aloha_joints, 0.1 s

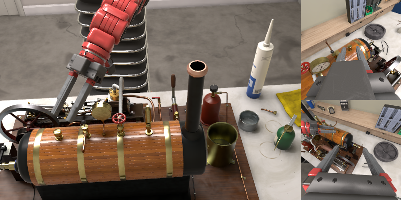R joints 64 25 -32 14 21 -33 156, 749 -206 1315, 60 51 -62, 54 -83 -16, 80. L joints 37 19 -28 12 -3 -21 -27, 849 44 1193, 75 -41 -52, -48 -88 1, 33. Torso joints 841. Camera 1370 286 1782, -69 -5 -72, -5 100 -3
[0.643, 0.339, -0.493, 0.204, -0.052, -0.359, -0.469, 0.41, 1.123, 0.432, -0.559, 0.246, 0.363, -0.580, 2.728, 1.00, 0.841]

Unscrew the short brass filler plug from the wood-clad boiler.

[0.640, 0.346, -0.483, 0.186, -0.029, -0.329, -0.468, 0.41, 1.123, 0.432, -0.559, 0.246, 0.363, -0.581, 2.728, 1.00, 0.841]
